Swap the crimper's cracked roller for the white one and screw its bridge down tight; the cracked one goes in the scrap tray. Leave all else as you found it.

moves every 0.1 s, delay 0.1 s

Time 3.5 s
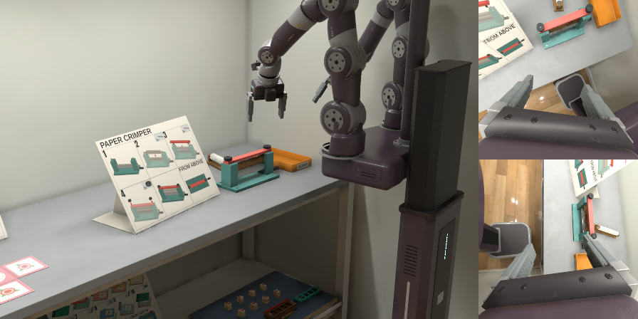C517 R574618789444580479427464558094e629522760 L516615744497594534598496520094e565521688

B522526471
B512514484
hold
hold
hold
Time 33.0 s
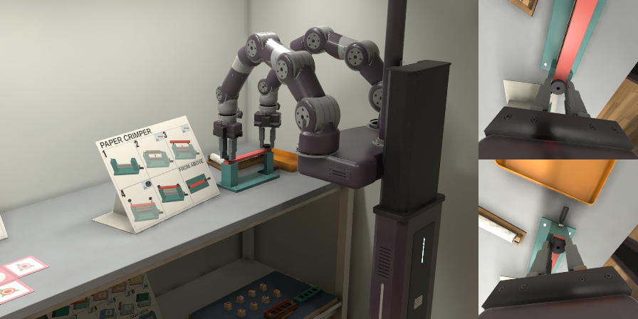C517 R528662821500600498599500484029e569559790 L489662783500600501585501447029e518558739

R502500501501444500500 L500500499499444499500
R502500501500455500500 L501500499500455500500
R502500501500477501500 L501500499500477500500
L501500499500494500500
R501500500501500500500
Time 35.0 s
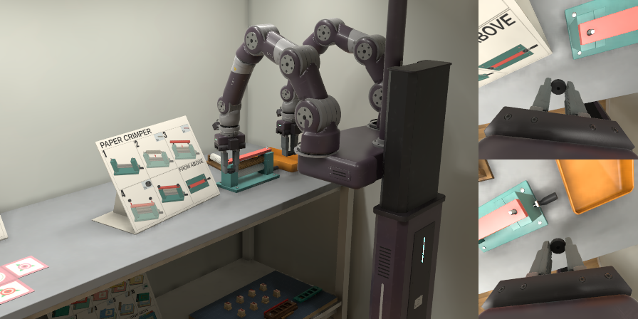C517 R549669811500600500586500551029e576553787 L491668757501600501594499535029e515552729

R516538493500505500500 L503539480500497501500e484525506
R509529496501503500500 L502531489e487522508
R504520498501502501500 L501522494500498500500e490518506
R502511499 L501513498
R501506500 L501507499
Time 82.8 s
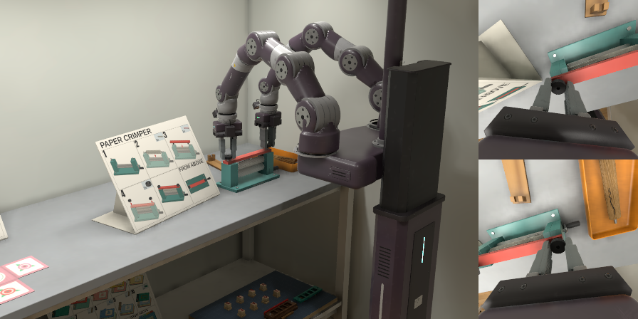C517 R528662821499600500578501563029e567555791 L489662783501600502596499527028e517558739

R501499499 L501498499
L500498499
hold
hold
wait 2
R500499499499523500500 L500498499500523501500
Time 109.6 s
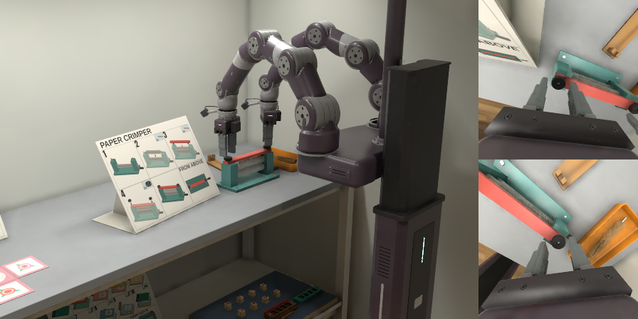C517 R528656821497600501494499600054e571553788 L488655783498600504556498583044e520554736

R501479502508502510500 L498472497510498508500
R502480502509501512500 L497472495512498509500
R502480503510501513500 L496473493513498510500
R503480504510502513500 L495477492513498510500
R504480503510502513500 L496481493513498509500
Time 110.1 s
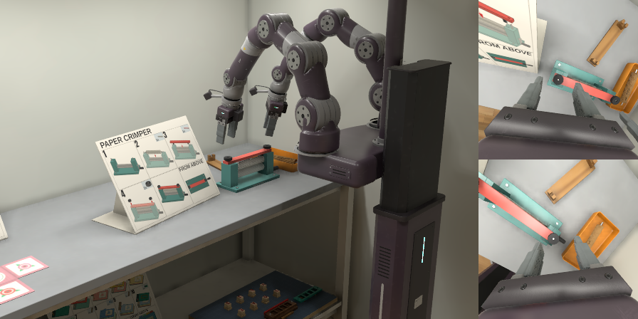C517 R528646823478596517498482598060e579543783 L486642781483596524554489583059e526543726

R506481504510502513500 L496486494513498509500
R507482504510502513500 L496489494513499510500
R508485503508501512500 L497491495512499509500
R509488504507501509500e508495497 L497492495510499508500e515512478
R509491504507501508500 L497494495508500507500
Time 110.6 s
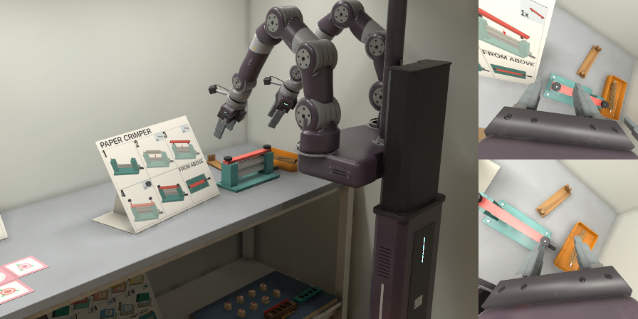C517 R532637825457583535507464593060e590535776 L484636778466582546555478580059e533539712

R508493503506501507500 L498497495507500505500
R506493502505501506500 L499497497505499504500
R504497501
L501500499501500501500
hold
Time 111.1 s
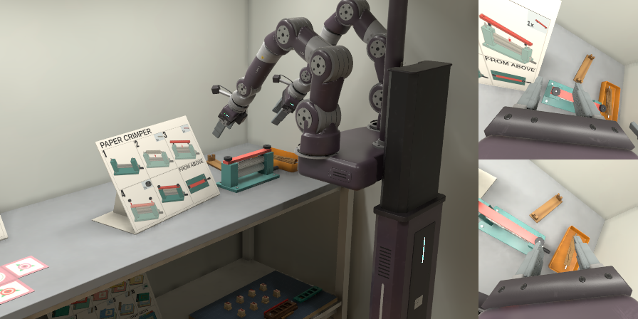C517 R535635826451576542512458590060e592534775 L483635777461576552556475579059e538545705

hold
hold
hold
R501499499
hold
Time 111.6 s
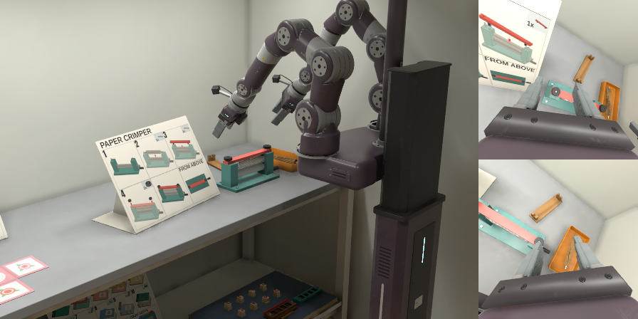C517 R535635826451577542512458590060e592534775 L483635777461576552556475579059e538546705

hold
hold
hold
hold
hold
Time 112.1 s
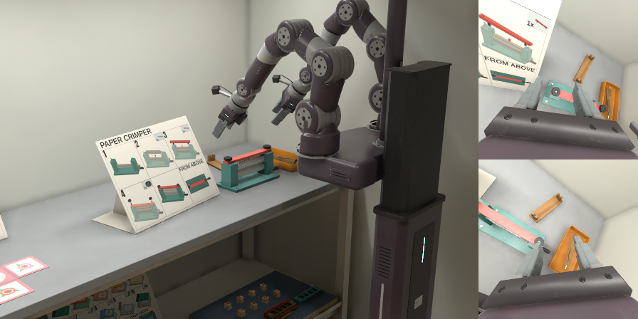C517 R535635826451577542512458590060e592534775 L483635777461576552556475579059e538546705

done
